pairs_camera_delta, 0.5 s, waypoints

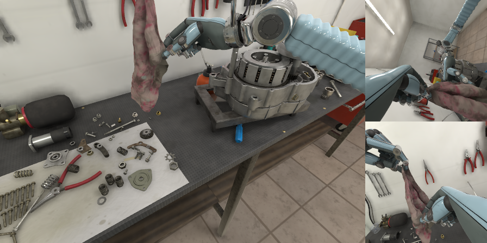R -43 -174 465, -77 62 13, -38 -61 69, 0, tips 18 74 126, 19 89 126, 7 68 69, -10 63 58, -22 62 51. L -93 -297 385, 14 20 97, -96 27 8, 0, tips 18 -82 125, 17 -97 128, 6 -58 80, -9 -58 63, -21 -61 52. Head -19 41. Camera 1357, 0 -75 -66

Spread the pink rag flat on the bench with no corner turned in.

R: position x=+0 y=+0 z=+0 thumb thumb_x=+0 thumb_y=+18 thumb_z=-8 index index_x=+3 index_y=-20 index_z=-8 middle middle_x=+0 middle_y=+0 middle_z=-3 ring ring_x=+0 ring_y=+2 ring_z=-1 little little_x=+1 little_y=+0 little_z=+0 | L: position x=+0 y=+0 z=+0 thumb thumb_x=+1 thumb_y=-20 thumb_z=-9 index index_x=+5 index_y=+24 index_z=-10 middle middle_x=+1 middle_y=+0 middle_z=-5 ring ring_x=+0 ring_y=+0 ring_z=+0 little little_x=+0 little_y=+0 little_z=+0
